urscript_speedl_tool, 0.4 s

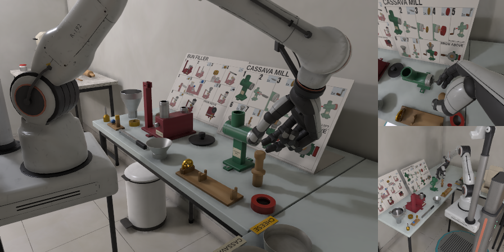R 199 308 722, -61 77 19, 73 45 52, 46, tips 22 33 177, 34 101 178, 9 100 178, -14 57 94, -30 56 84. Base. Camera 435, 0 35 94, 100 0 0

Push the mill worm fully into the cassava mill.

speedl(in_tool([0.011, 0.000, 0.010, 0.00, 0.00, 0.00]), a=5)
rq_move(169)
set_thumb([0.000, 0.000, 0.000])
set_index([-0.001, 0.001, 0.002])
set_middle([0.000, 0.000, 0.000])
set_ring([0.000, 0.000, 0.000])
set_little([0.000, 0.000, 0.000])
set_base([0.000, 0.000, 0.000])
